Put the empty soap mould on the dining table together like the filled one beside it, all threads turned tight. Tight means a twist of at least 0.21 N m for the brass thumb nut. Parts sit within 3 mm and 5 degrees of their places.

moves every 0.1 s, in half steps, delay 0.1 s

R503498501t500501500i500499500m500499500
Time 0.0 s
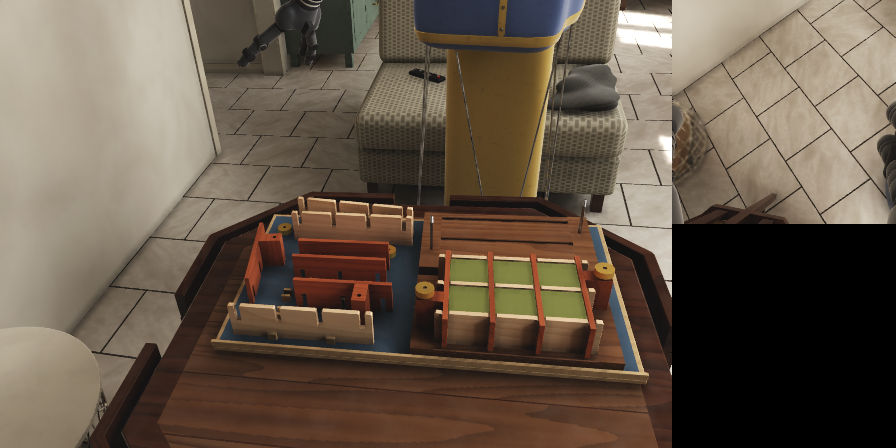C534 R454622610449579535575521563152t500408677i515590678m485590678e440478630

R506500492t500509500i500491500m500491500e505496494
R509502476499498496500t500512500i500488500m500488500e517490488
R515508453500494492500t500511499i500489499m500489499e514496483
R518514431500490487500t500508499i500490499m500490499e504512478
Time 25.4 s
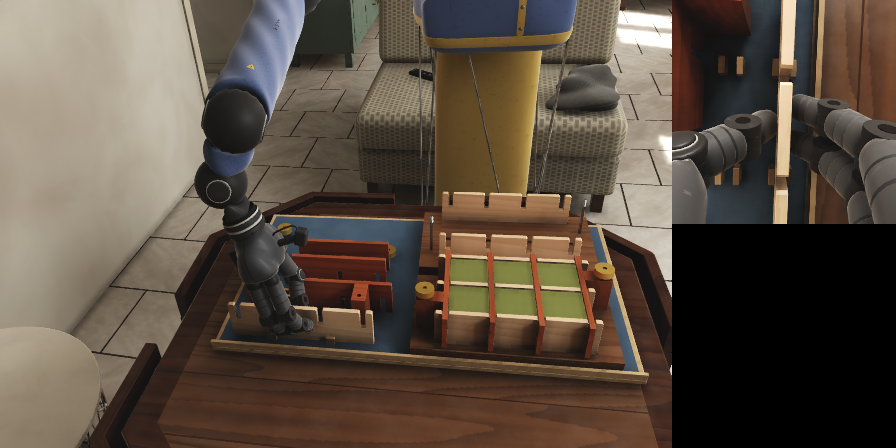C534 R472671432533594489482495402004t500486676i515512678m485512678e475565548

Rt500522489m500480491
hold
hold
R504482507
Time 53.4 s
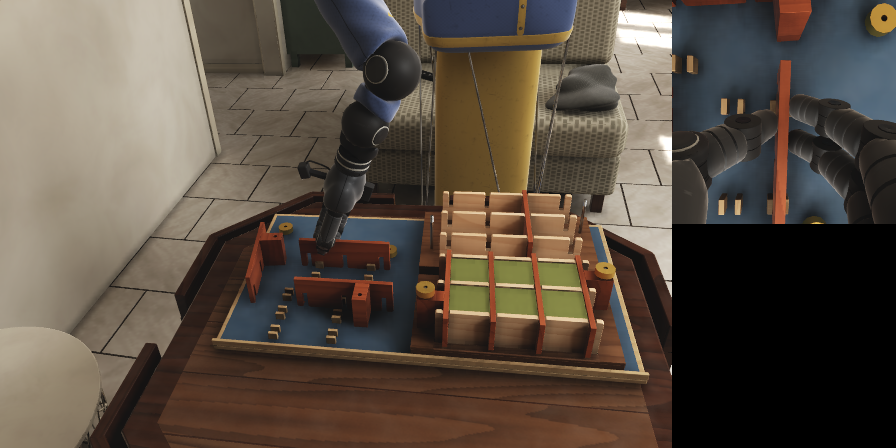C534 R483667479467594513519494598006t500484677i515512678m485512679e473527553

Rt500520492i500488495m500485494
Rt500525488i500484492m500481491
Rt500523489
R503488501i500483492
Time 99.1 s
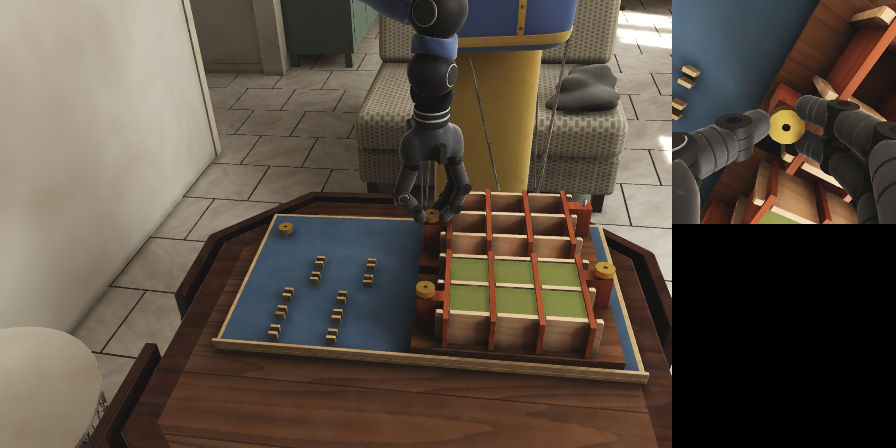C534 R532655481500600500596500529018t500478676i515518677m485520677e462536557

R504500505500600500500
R504500505500600500500
R504498505500600500500e496528499
R504500505500598500500
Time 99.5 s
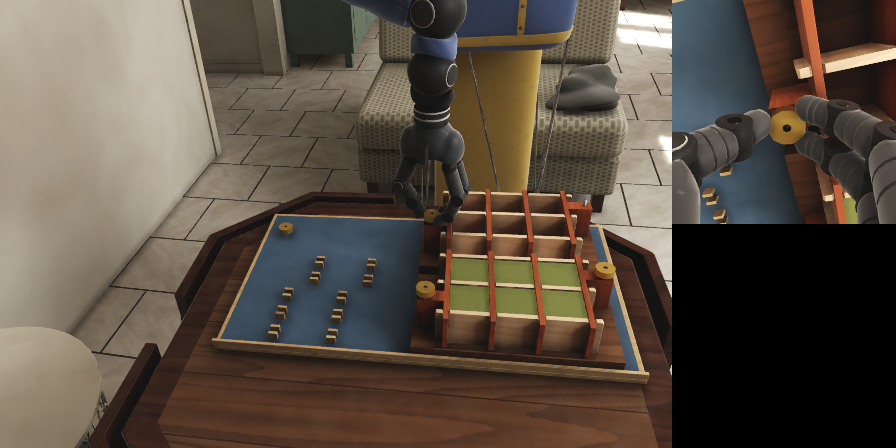C534 R532655482500600500590500457018t500479676i515518677m485520677e460542558

R505500503500596500500
R505498503500594500500e499522498
R506500505500596500500
R505498503500596500500
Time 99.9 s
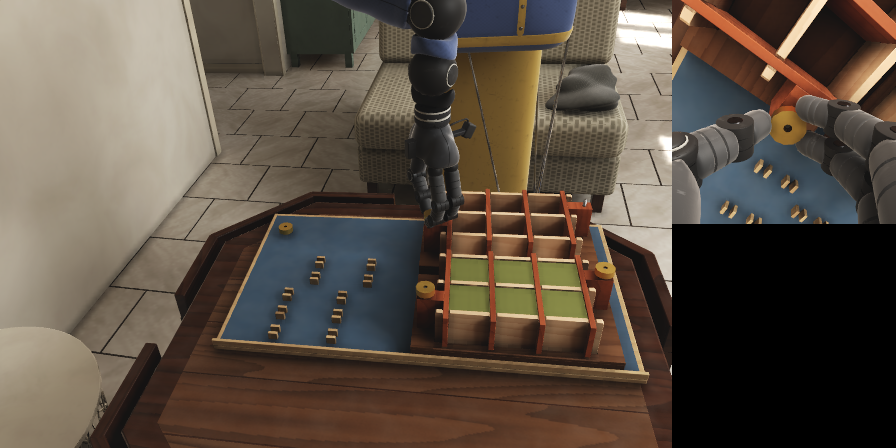C534 R532655482500600500531500405018t500479676i515518677m485521678e459547558

R505498503500586500500t500504499i500498500m500496499e499524498
R503500503500552500500t500501500i500499500m500498500
R503498503501518502500t500499500i500501500m500501500
Rt500497500i500502500m500502500
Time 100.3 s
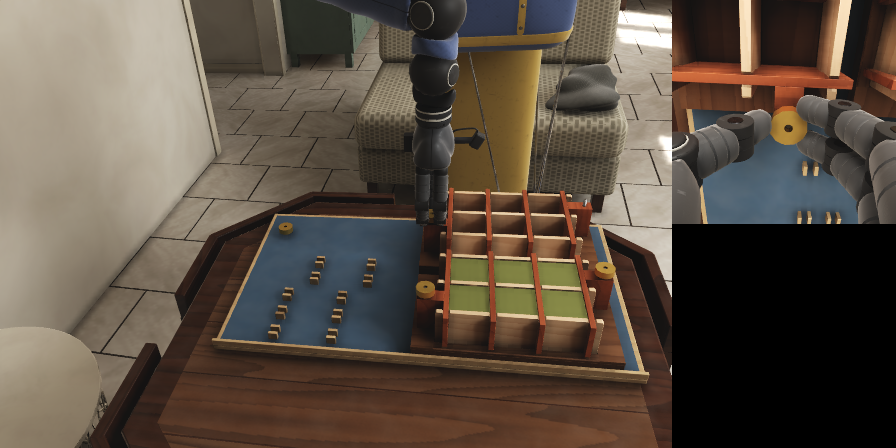C534 R533655482500600500481500402019t500479676i515519677m485522678e459550558

R503498503500500500500t500496500i500503500m500503500
hold
R501498502
hold
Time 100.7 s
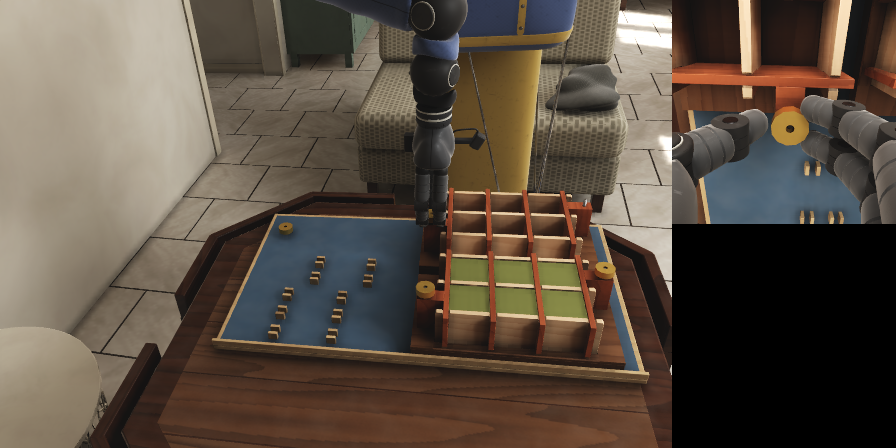C534 R533655482500600500481500402026t500476676i515522677m485525678e459550558

R503496501500490500500e502490499
R503496501500456500500m500499500e506474498
R501496502500420500500
R499496503501404502500
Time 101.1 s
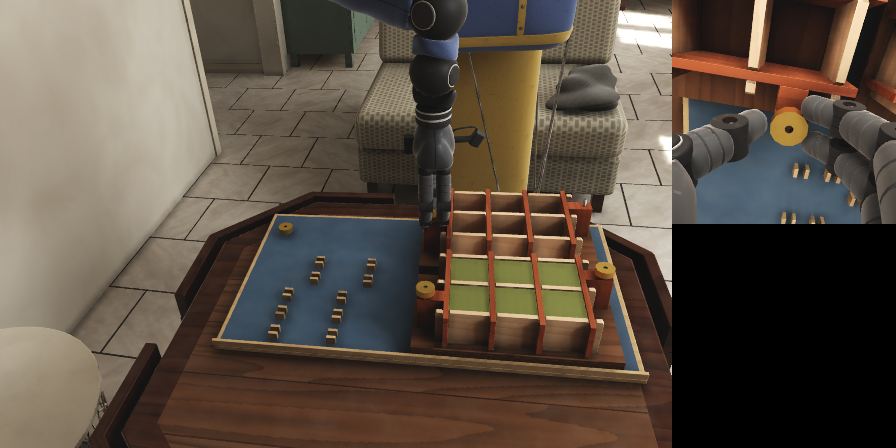C534 R533656482500600500494500400026t500475676i515522677m485525678e460547558

R500496500500402500500e508478498
R500496500500404500500
R500496500500404500500t500499500i500501500m500501500
R500496500500402500500i500502500e508480498
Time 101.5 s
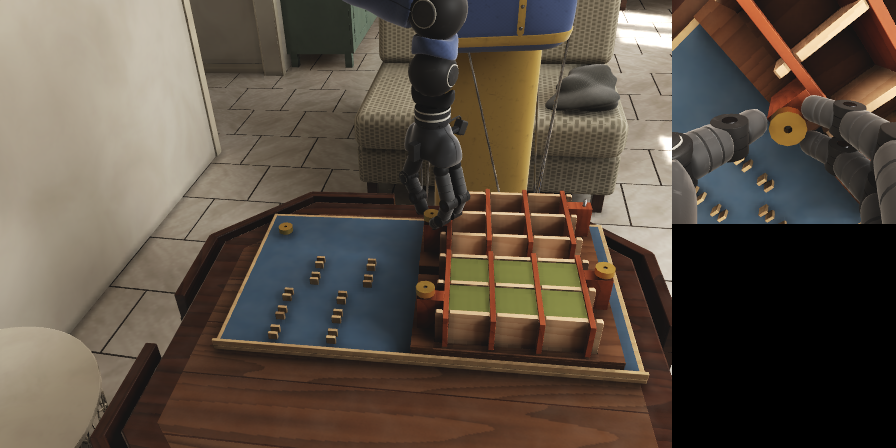C534 R532655482500600500569501427026t500475676i515523677m485524678e461542557

R500498500500402500500t500499500
R501496497500402500500t500499501
R502498499501404502500i500501501e511478496
R502496499500402500500
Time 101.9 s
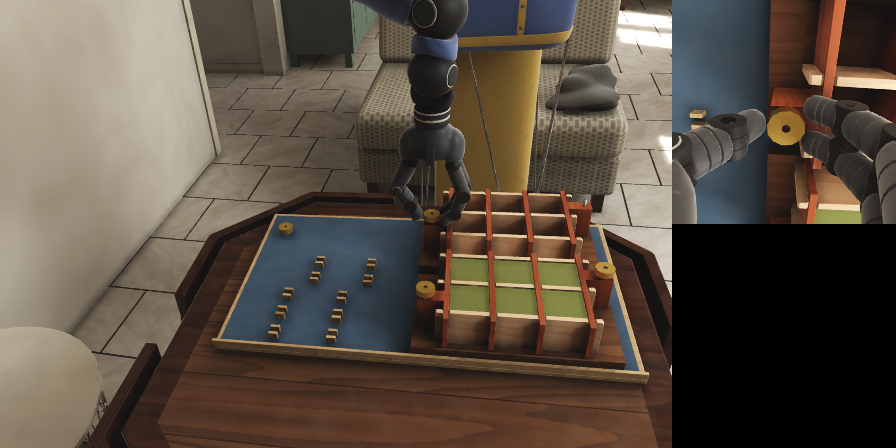C534 R532655481500600501600500491028t500474676i515524678m485525678e462537557

R502496499500402500500t500499500e512474498
R502496499500402500500
R504496499498402501500
R504496499498398501500e517476495
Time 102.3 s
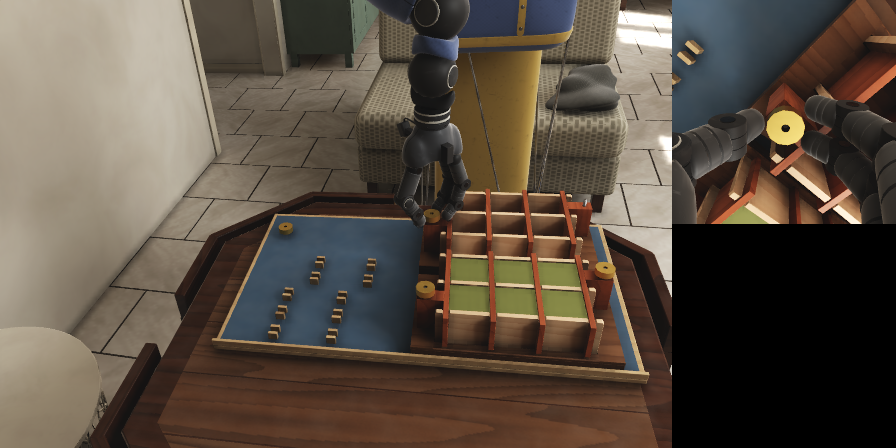C534 R532655481500600500580500560030t500473677i515525678m485525678e465531557

R503498501501398502500
R504494501501398502500e522468495
R505496503500398500500
R505496503500398500500
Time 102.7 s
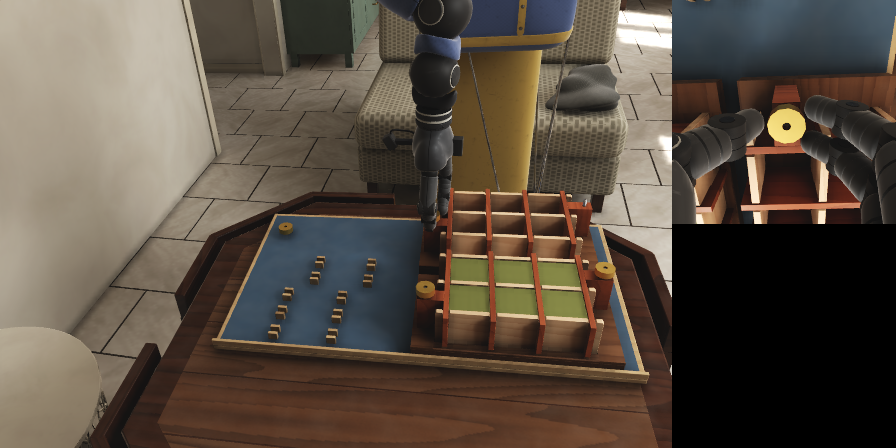C534 R532656481499600500526500597030t500473677i515525678m485525678e468524556

R503498503500398500500e522474495
R504496501500400500500
R505496503500398500500
R503496503500398500500e527468498
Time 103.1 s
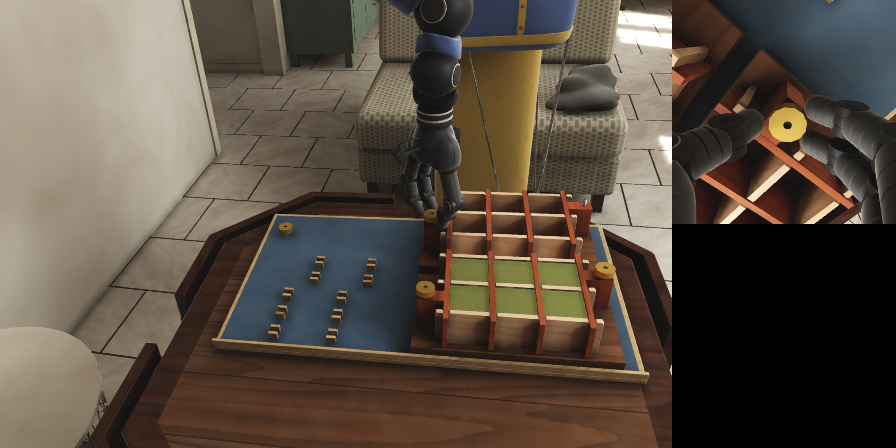C534 R533656481500600500452499588030t500473677i515525678m485525678e472517556

R503496503500398500500
R503496503500400500500
R501496504501398502500
R501496504500398500500e535464498
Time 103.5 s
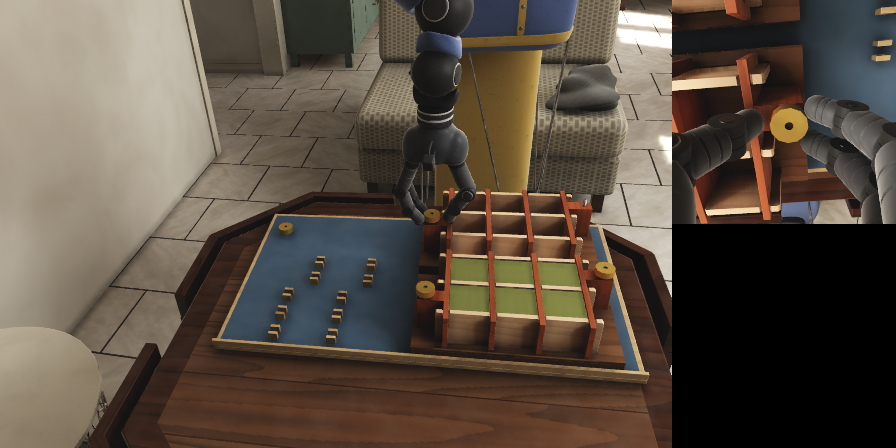C534 R533656481500600501405500531030t500473677i515525678m485525678e478509556

R504496505500396500500
R502496506500394500500
R499496504500398500500
R499496503500402500500
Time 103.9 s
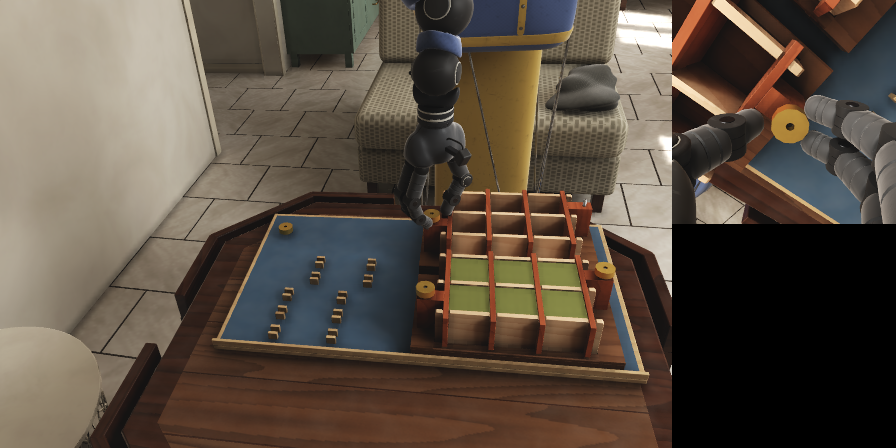C534 R533656482500600501415500447030t500473677i515525678m485525678e486501556

R501496502500432500500e518492497
R503496501498472501500
R503498501500494500500
hold
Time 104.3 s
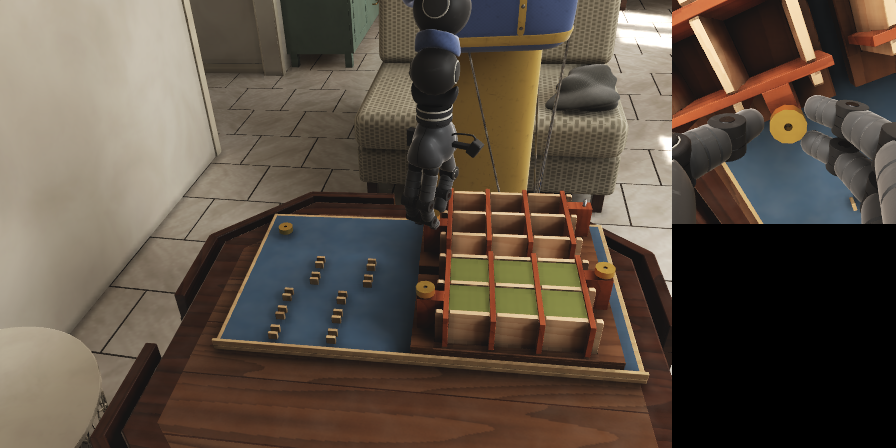C534 R533655482500600500443500418030t500473677i515525678m485525678e490497557

hold
R503496501t500502500i500497500m500498500
R501496502t500505500i500494500m500495500e492512496
Rt500505500m500495500e484518497
Rt500502499i500498499m500499499
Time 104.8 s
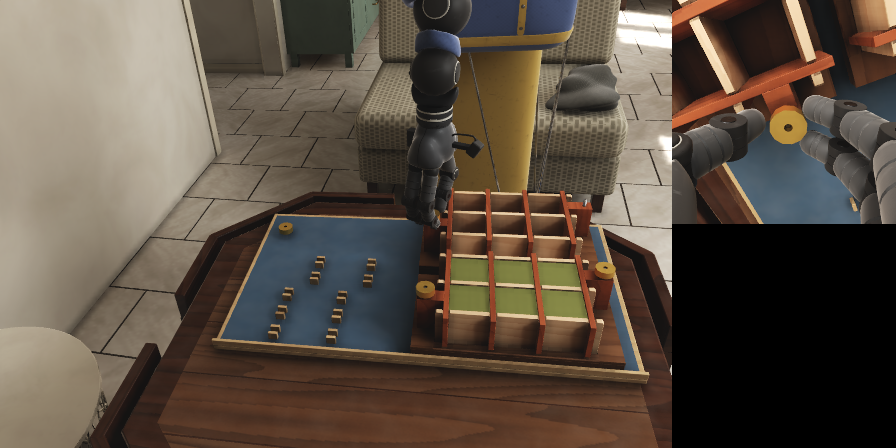C534 R533656482500600501443500418028t500474677i515524678m485524678e489497556

Rt500504498i500496498m500497498
Rt500507497i500494497m500495498
Rm500494499
Rt500508497i500493498m500493498
hold
